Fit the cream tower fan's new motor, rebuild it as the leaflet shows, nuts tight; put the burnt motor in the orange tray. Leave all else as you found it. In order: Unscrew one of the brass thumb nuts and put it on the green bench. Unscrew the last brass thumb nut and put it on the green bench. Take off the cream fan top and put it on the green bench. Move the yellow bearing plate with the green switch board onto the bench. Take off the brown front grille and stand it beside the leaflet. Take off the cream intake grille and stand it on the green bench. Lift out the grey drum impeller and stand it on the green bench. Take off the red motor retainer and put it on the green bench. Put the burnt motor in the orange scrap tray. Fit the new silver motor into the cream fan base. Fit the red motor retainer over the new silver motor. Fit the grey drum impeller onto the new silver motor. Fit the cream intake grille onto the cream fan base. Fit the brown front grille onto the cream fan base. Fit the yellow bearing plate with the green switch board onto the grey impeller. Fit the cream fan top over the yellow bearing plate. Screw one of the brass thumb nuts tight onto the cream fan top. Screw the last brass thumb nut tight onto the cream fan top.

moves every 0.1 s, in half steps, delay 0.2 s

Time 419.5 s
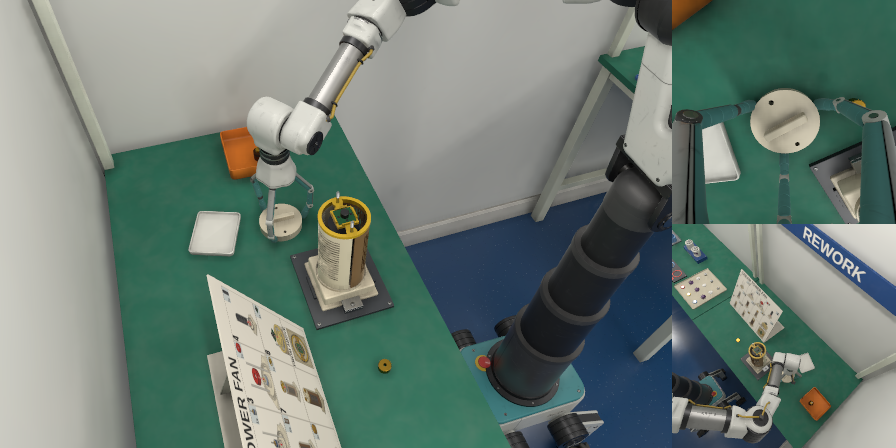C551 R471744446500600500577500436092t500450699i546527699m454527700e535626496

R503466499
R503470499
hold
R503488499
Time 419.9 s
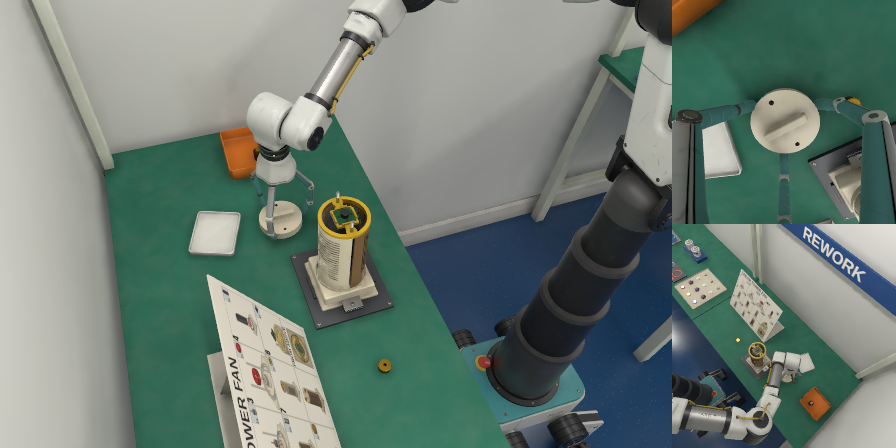C551 R471741446500600500577500436092t500450699i546527699m454527700e535624497

hold
hold
hold
R507478492
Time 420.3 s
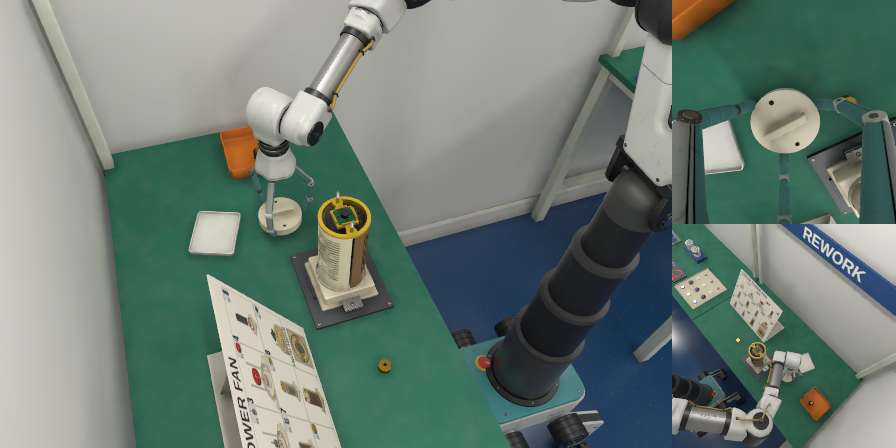C551 R471738446500600500577500436092t500450699i546527699m454527700e536623498

R512456485i480490498
R517422476e498464518
R522396467e498454523
R524376462e498450523
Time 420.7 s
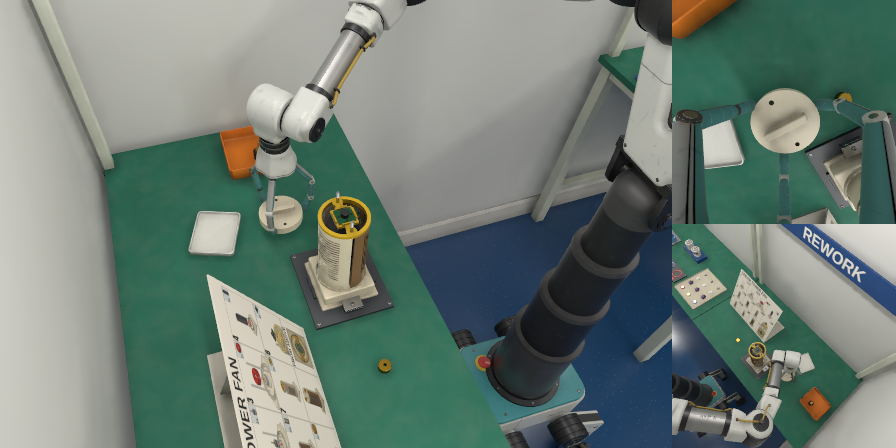C551 R472733444500600500577500436092t500450699i546528700m454527700e536621500

R528368457e499450521
R530364457e500450519
R530364457i481489498m519490498e497448514
R530364457
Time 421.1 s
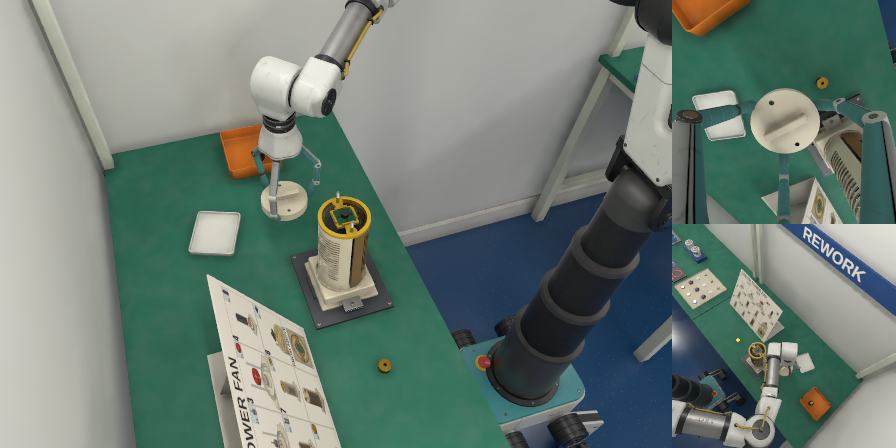C551 R476712438499600500577501436092t500450699i546528700m454527700e536612504

R530364455499498497500
R532372452m520489498
R535382447
R548408440
